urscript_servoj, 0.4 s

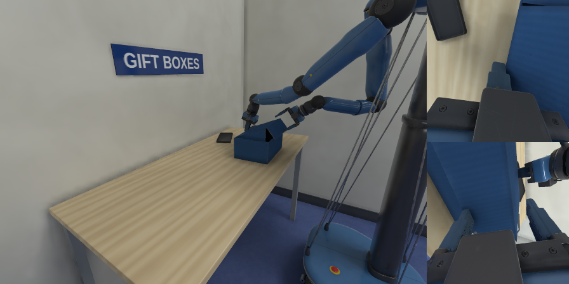R joints -36 -16 117 -34 -56 -48, 467 -64 196, 82 2 -57, 57 1 82, 89. L joints -23 43 38 4 -58 -69, 692 -57 129, 34 -20 -92, -94 -2 -34, 0. Torso joints 795. Base. Camera 156 1139 471, 53 -79 -31, -83 -55 -4
servoj([-0.6279, -0.2874, 2.0433, -0.5988, -0.9779, -0.8291]) # right
rq_move(15) # right
servoj([-0.4013, 0.7510, 0.6660, 0.0653, -1.0155, -1.2105]) # left
rq_move(255) # left
set_torso([0.795])
set_base([0.000, 0.000, 0.0000])

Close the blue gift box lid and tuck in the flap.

servoj([-0.6489, -0.3072, 2.0444, -0.6183, -0.9753, -0.7966]) # right
rq_move(0) # right
servoj([-0.4019, 0.7515, 0.6622, 0.0661, -1.0151, -1.2124]) # left
set_base([0.000, 0.000, -0.0005])
